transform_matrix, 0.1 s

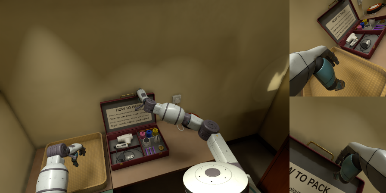R 1072 92 381, 71 1 -71, 71 2 71, 31, tips 21 33 153, 30 84 154, 5 85 155. L 700 613 225, 0 1 -100, -91 42 0, 66, tips 22 -15 154, 30 -101 155, 5 -101 154. Base. Camera -149 355 1249, 80 -21 -57, -27 -96 -3
right matrix: -0.022 0.707 0.707 1.072 1.000 0.018 0.012 0.092 -0.004 0.707 -0.707 0.381; gripper: 0.031; thumb: 0.021 0.033 0.153; index: 0.030 0.084 0.154; middle: 0.005 0.085 0.155
left matrix: -0.424 -0.906 0.003 0.700 -0.906 0.424 0.006 0.613 -0.006 0.000 -1.000 0.225; gripper: 0.066; thumb: 0.022 -0.015 0.154; index: 0.030 -0.101 0.155; middle: 0.005 -0.101 0.154
base: 0.000 0.000 0.000

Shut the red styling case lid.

right matrix: -0.021 0.710 0.704 1.073 1.000 0.018 0.012 0.092 -0.004 0.704 -0.710 0.382; gripper: 0.030; index: 0.030 0.083 0.155; middle: 0.005 0.083 0.155
left matrix: -0.424 -0.906 0.002 0.701 -0.906 0.424 0.006 0.613 -0.006 0.000 -1.000 0.225; thumb: 0.022 -0.014 0.154
